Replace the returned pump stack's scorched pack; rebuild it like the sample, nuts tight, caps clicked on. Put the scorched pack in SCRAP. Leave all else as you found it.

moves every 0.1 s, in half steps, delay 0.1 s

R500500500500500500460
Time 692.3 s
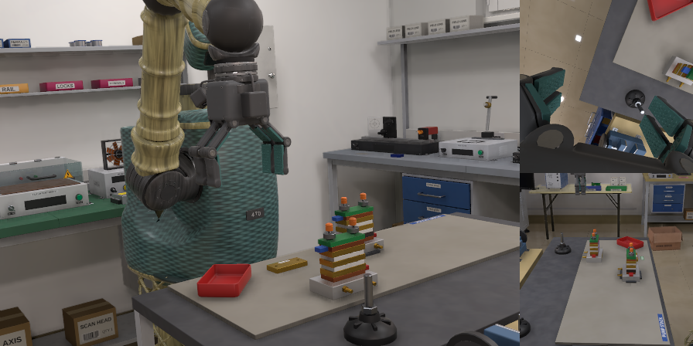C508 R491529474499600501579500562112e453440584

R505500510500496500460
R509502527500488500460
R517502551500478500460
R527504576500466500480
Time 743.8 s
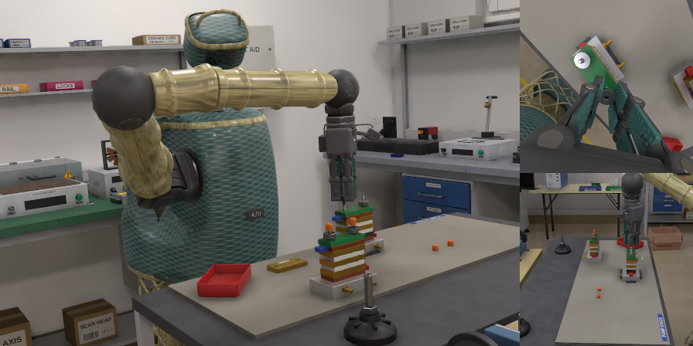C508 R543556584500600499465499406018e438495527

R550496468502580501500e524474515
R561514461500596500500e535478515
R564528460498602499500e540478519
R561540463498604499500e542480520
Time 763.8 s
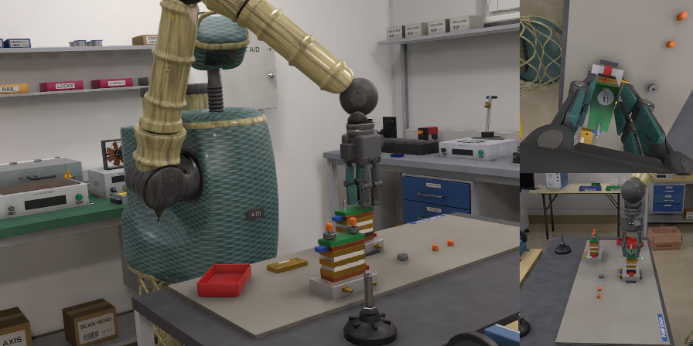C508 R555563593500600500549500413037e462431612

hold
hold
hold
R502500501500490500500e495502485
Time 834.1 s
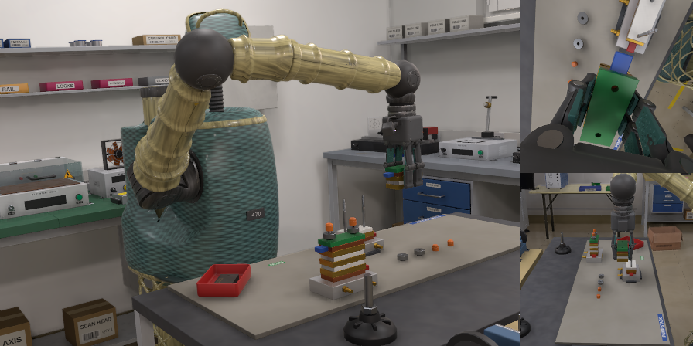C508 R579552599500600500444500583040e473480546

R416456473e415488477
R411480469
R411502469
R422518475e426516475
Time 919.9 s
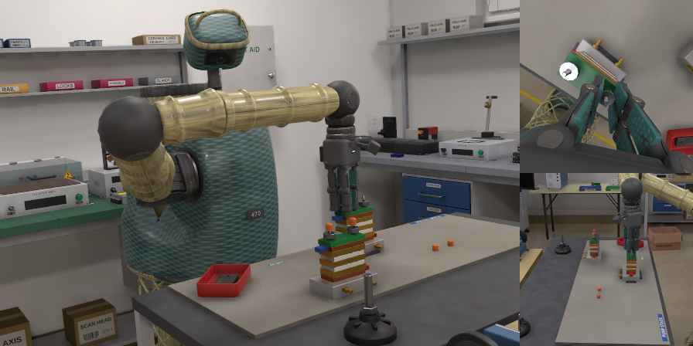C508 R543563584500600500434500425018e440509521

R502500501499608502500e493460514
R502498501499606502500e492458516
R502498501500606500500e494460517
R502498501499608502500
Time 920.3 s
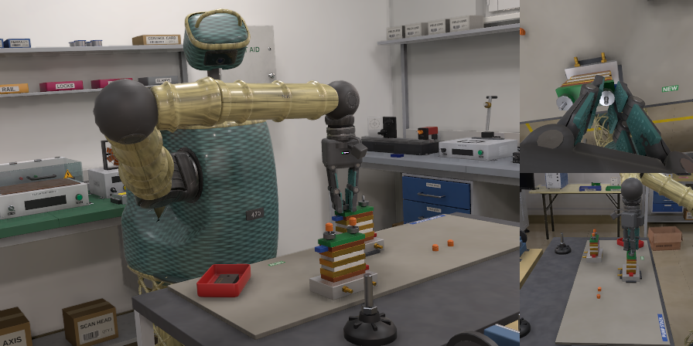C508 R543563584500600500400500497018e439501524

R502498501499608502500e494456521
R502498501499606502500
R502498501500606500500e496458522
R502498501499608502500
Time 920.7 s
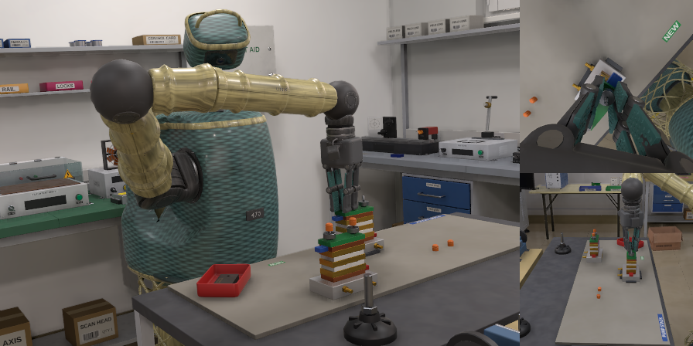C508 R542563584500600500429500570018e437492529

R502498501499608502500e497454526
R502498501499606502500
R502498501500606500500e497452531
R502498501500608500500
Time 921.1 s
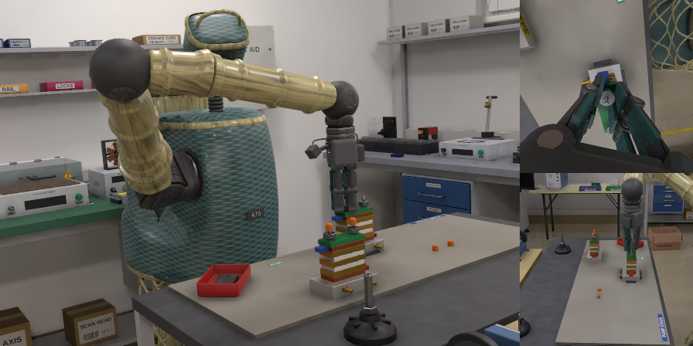C508 R542563584500600500502500600018e436482535

R502498501500608500500e499448538
R503498499500606500500
R503498499502606501500e501448543
R503498499500608500500e504448546
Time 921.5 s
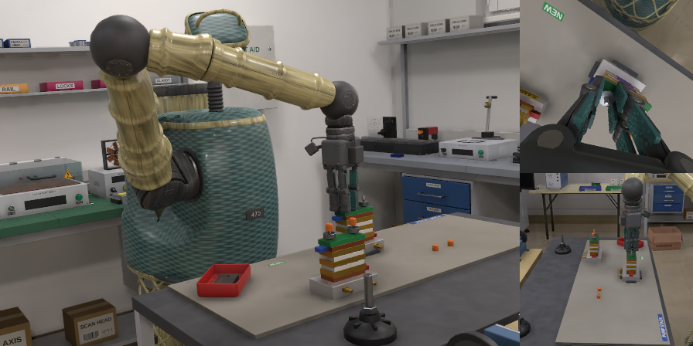C508 R542563585500600500574500567018e435470543

R503498499500608500500
R503498499500606500500e508442558
R503498499499606502500e509444561
R503498499499606502500e513442569
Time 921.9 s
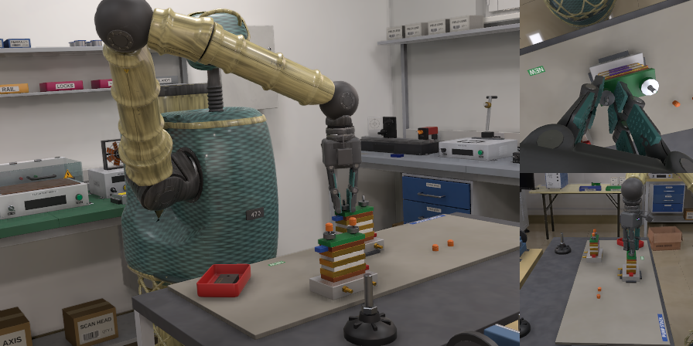C508 R542564585500600500600500492018e436458554

R503498499499606502500e515442574
R503498499500590500500
R503498499500566500500e512464554
R503498499500538500500
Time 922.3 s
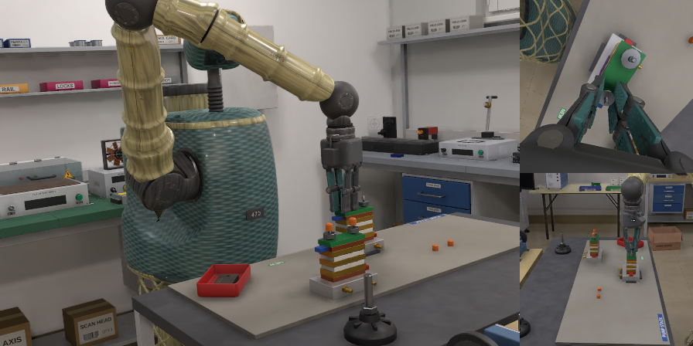C508 R542564585500600500567500426018e439447569

R503498499500514500500
hold
hold
R503498499500500500519
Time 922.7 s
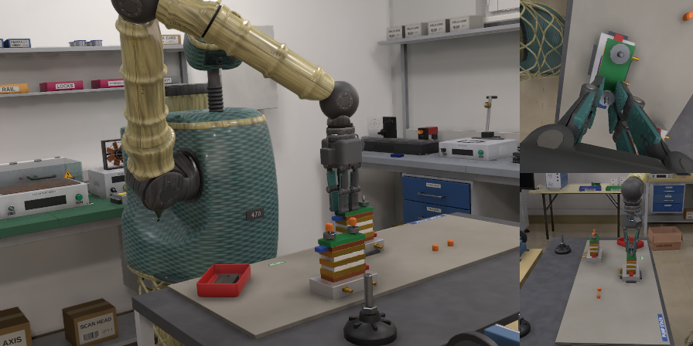C508 R542564585500600500553500415018e440444573

hold
hold
hold
R500500500500488500500
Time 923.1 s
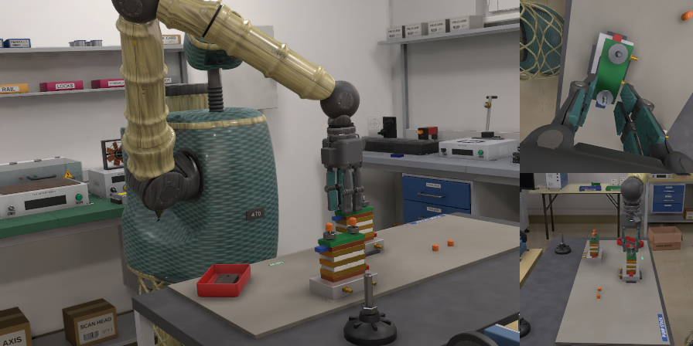C508 R543563584500600500553500415037e440444573

R500500500500460500500e492522465
R500500500500434500500e487538444
R500500500500412500500e485550432
R501500503500398500500e486556429
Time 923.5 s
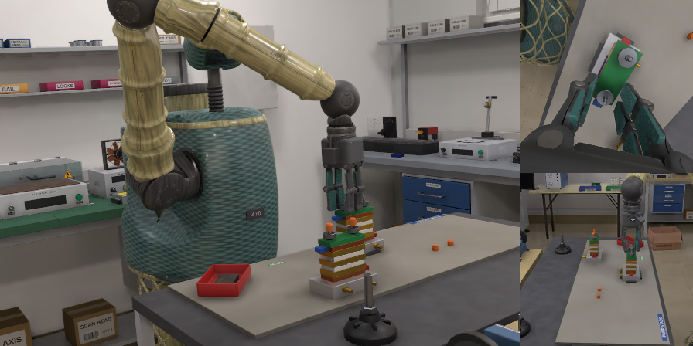C508 R543563584500600500574500433037e439448566

R501500503500394500500e490558430
R500500500500394500500
R500502500501394498500e492558442
R499502502501392498500e494562442
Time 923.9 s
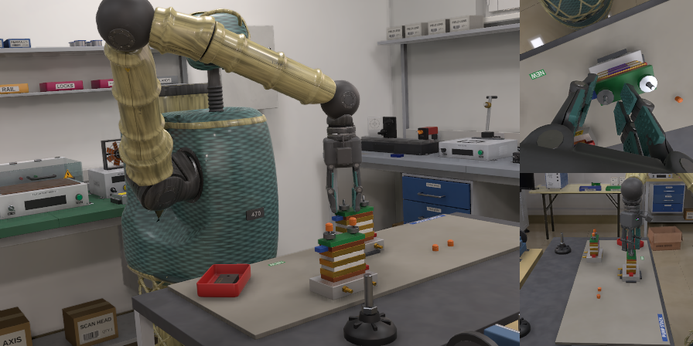C508 R543563584500600500600500506037e436460552

R500500500500392500500e497558450
R500500500500394500500e501554458
R501500503500394500500e502554460
R500500500500394500500e503552463
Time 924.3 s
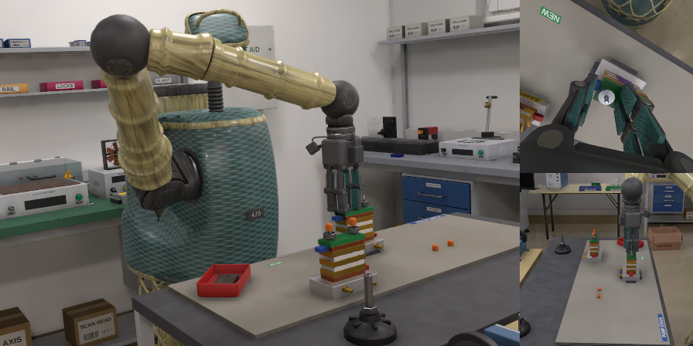C508 R543563584500600500564500577037e435473541

R500502500500394500500e504550465
R501502503500394500500e506548468
R501500503500394500500
R500500500501394498500e503546474
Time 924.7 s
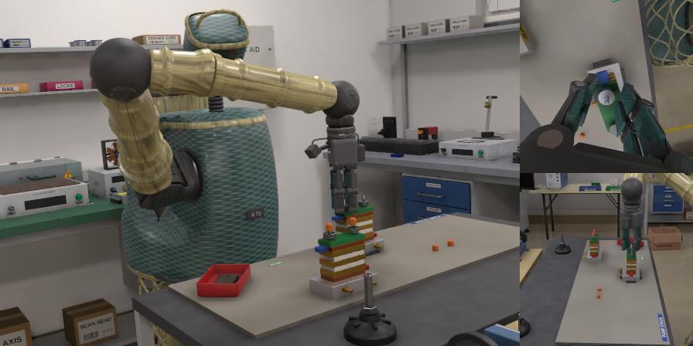C508 R543563585500600500488500599037e436484533

R500500500501392498500e504550472
R500502500500392500500e506544477
R500500500498394499500e508542479
R499500502498394499500
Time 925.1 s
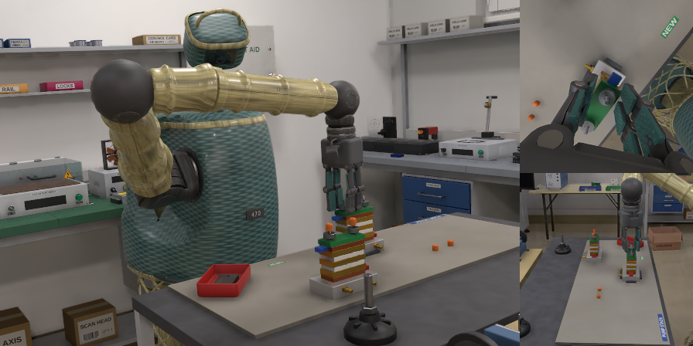C508 R543563584500600500420500559037e438494528

R500500500501394498500e506540483
R501500503500394500500e509546482
R502500501500394500500
R502500501500392500500e510540485
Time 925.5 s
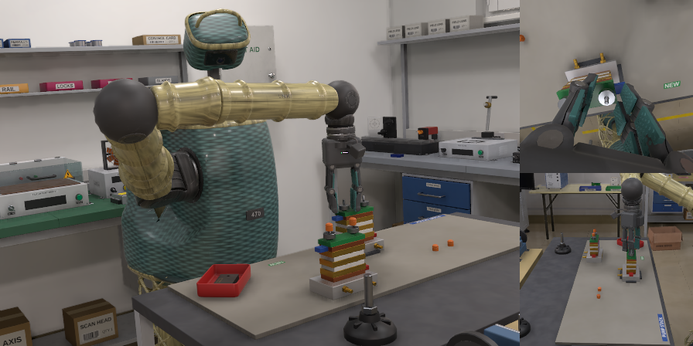C508 R543563584500600500401500483037e439504524

R499500502500392500500
R500502500500394500500e509536488
R500500500501396498500
R499500502501404498500e508534490
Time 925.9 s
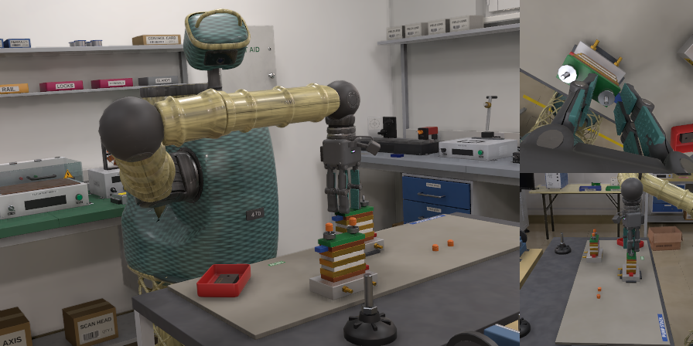C508 R543563584500600500445500417037e441511521

R499500502500424500500
R502502501500446500500
R502500501500472500500e503512497
hold
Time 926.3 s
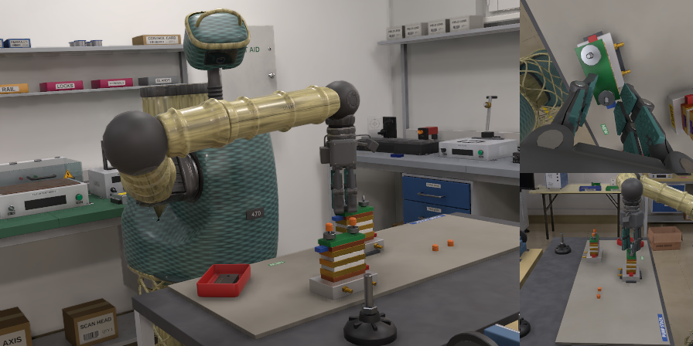C508 R543563584500600500501500400037e442517519

hold
hold
hold
R500500500500500500463
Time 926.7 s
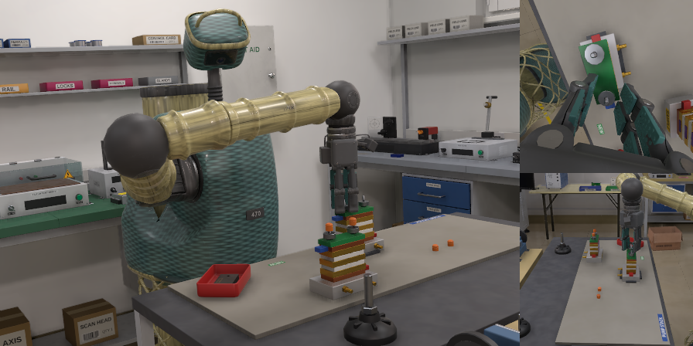C508 R543563584500600500504500400037e443518519

hold
hold
hold
R500500500500502500500
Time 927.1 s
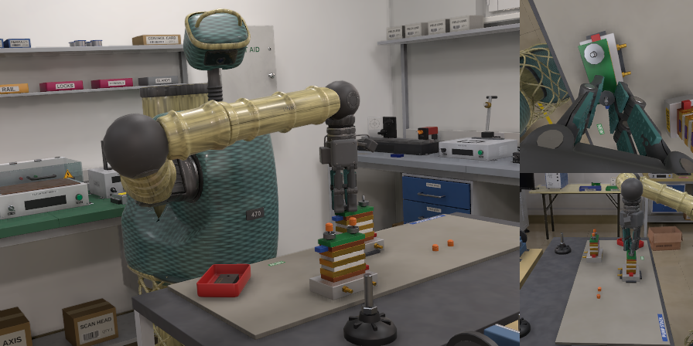C508 R543563584500600500504500400020e443518519

R500500500498520499500
R500500500500548500500e496484505
R500500500499574502500e495476507
R500500500499592502500e495470509
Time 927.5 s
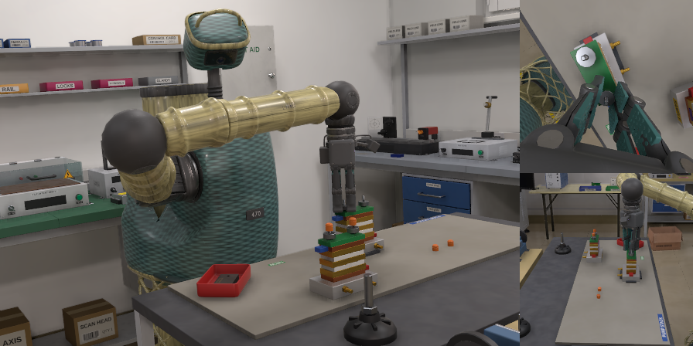C508 R543563584500600500479500402019e442516519

R500500500500600500500
R499500502500602500500e491464512
R501500503499602502500e494468511
R501498503501602503500
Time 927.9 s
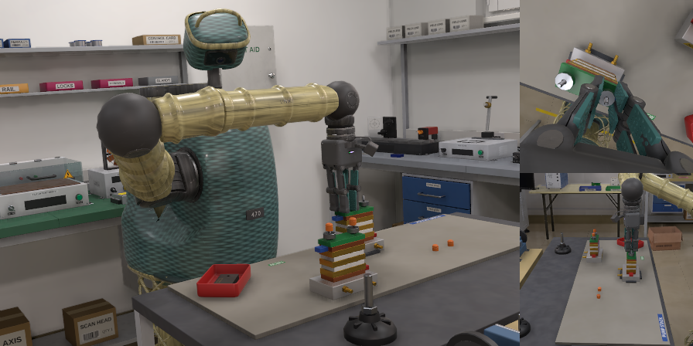C508 R543563584500600500418500443019e440509522

R501498503499604502500e493460514
R501498503499604502500
R501498503500602500500e494464515
R501498503500602500500
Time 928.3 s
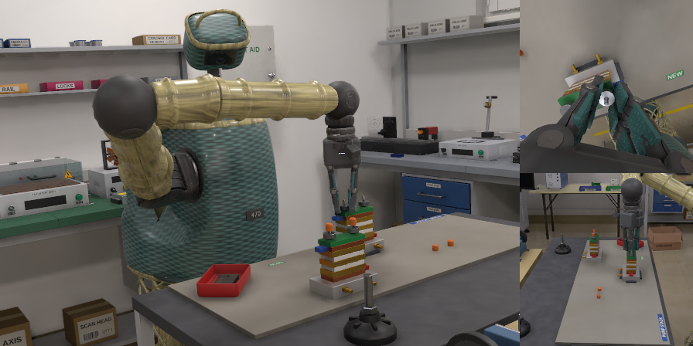C508 R543564584500600500402500518019e438500525

R501498503500604500500e495460519
R502498501500604500500
R502498501502602501500e494460521
R502498501502604501500e494462521
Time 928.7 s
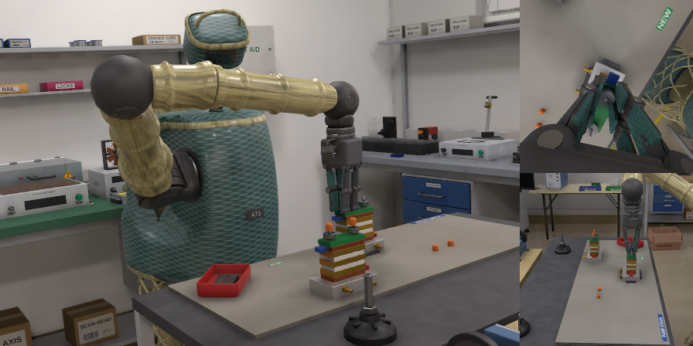C508 R542564584500600499443500582019e437491529

R502498501502604501500e494460523
R504498501502604501500e495458526
R504498501500604500500
R504498501500604500500e495454530
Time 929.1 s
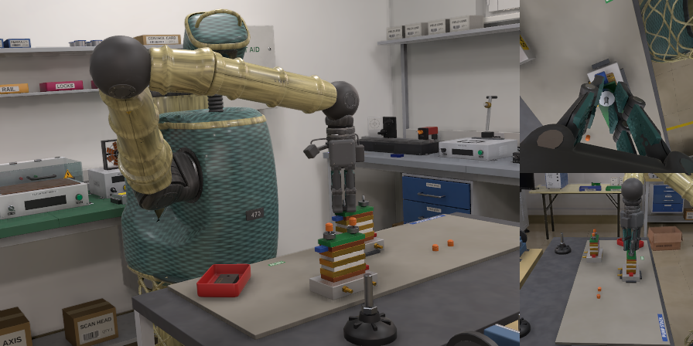C508 R542564584500600500517500599019e436482535

R503498499500604500500
R503498499501604498500e498452535
R503498499501588498500
R503498499502568501500
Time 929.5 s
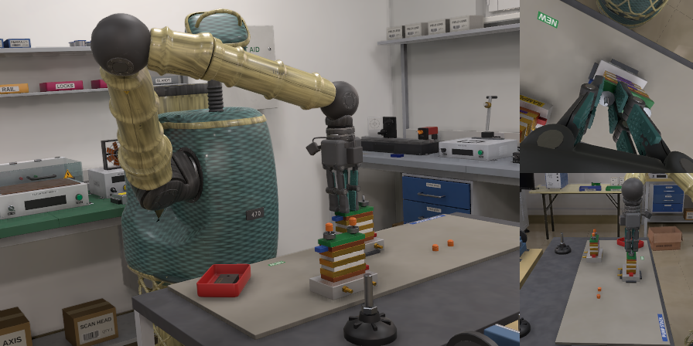C508 R542564585500600500580500560019e436471542

R503498499500542500500e500482517
hold
hold
hold
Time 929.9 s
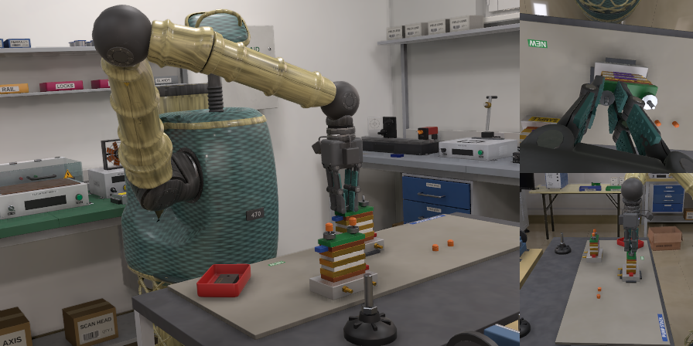C508 R542564585500600500593500538018e436467546

R503498499500526500500
R503498499500556500500e501470526
R502498501500576500500
R503498499500586500500e504454546
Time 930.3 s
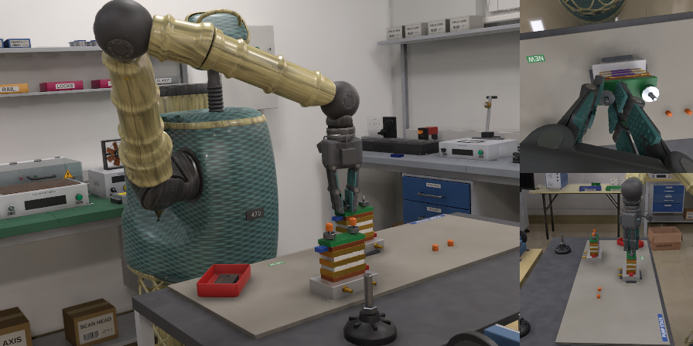C508 R542564585500600500599500511018e436464549

R503498499500576500500
R503498499500558500500e505470534
R503498499500532500500
hold
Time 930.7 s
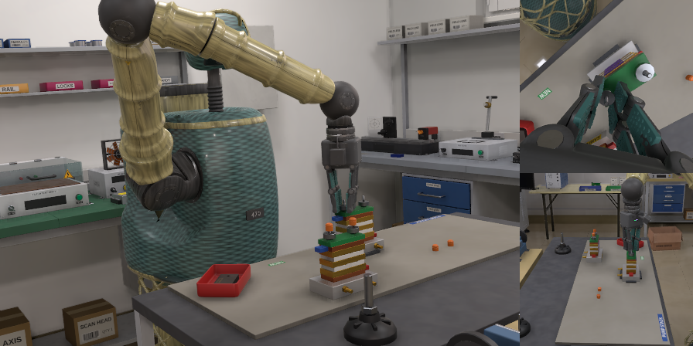C508 R542564585500600500593500463018e437456557

hold
R503498499500500500524
hold
hold
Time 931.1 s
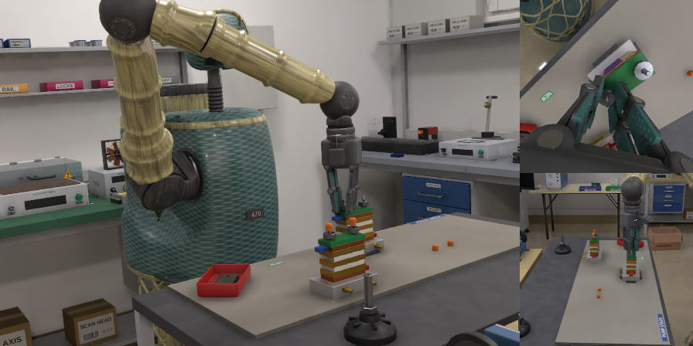C508 R543564584500600500592500461022e437455558

hold
hold
hold
R500500500500500500460
R499500502500500500460
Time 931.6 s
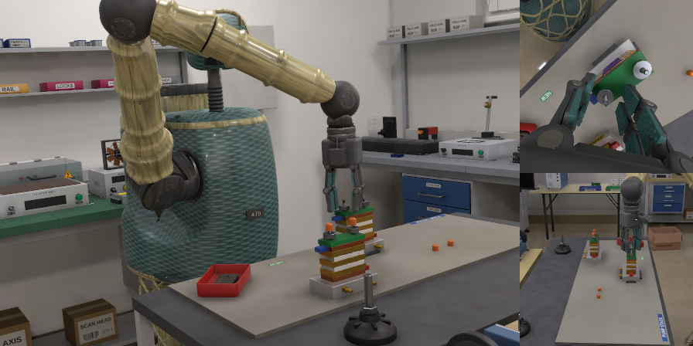C508 R543563584500600500592500461042e437455558

R499500502500500500460
R502500501500500500474
hold
hold
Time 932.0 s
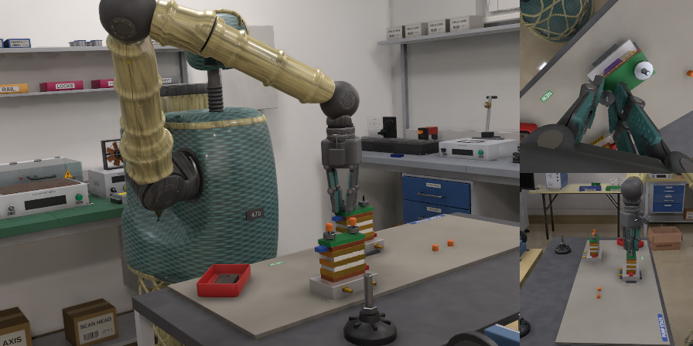C508 R542564585500600500592500461018e437455558

R503498499500506500500
R503498499500528500500e502486518
R503498499500554500500
R503498499498562499500e507466543
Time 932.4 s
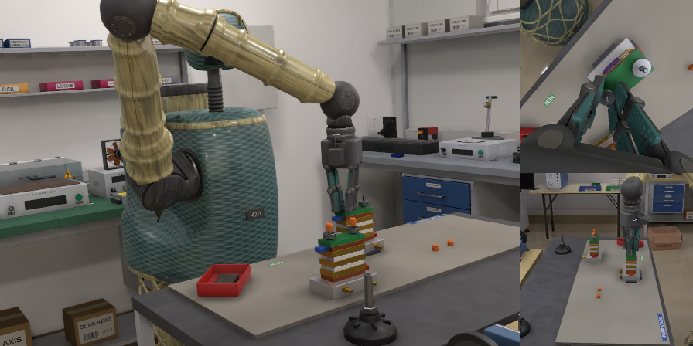C508 R542564585500600501587501450018e437454560

R503498499498556499500
R503498499500536500500
hold
hold
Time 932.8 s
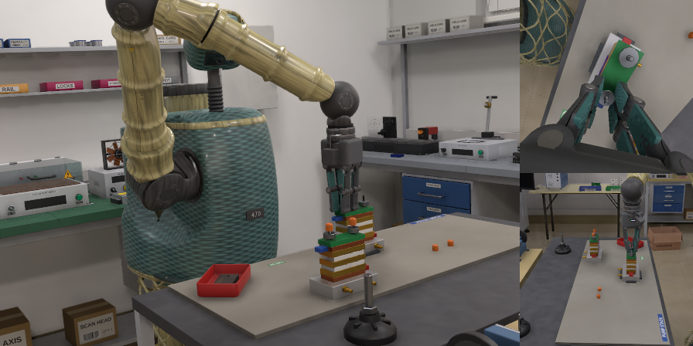C508 R542564585500600500567500426019e439448567

R503498499500518500500
R503498499500532500500e505484521
R503498499500532500500
R503498499500528500500
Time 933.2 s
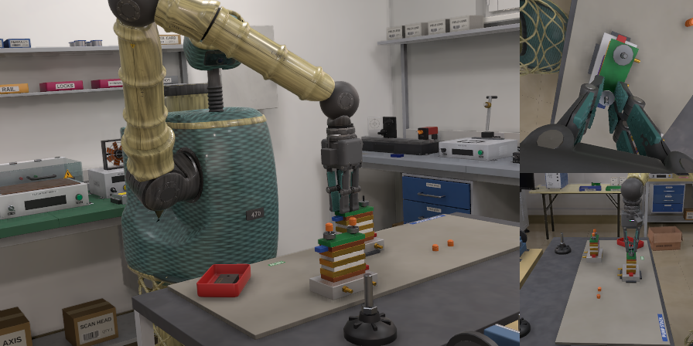C508 R542564585500600500556500417019e440446570

R503498499500520500500
hold
hold
R503498499500506500523
